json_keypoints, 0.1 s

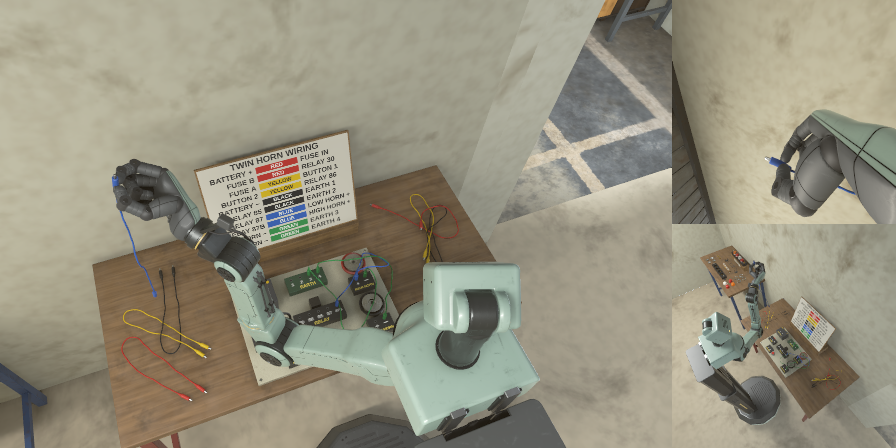R 504 455 792, 12 87 47, 99 -13 0, 0, tips 23 43 129, 25 65 131, 8 54 75, -14 52 68. Base. Camera -192 308 1574, 52 -22 -83, -35 -94 3
{"arm": {"points": [490.2, 349.5, 735.9, 494.2, 455.8, 792.4, 514.0, 453.2, 792.4], "thumb": [23.0, 42.7, 128.7], "index": [25.3, 65.5, 131.1], "middle": [8.2, 54.3, 75.4], "ring": [-13.5, 51.9, 67.8]}, "base": [0.0, 0.0, 0.000]}

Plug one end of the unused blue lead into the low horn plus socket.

{"arm": {"points": [490.8, 349.6, 735.7, 494.8, 455.9, 792.2, 514.7, 453.3, 792.2], "thumb": [23.3, 47.6, 126.6], "index": [25.9, 61.4, 129.0], "ring": [-13.5, 51.8, 67.9]}, "base": [-49.4, 0.0, -0.001]}
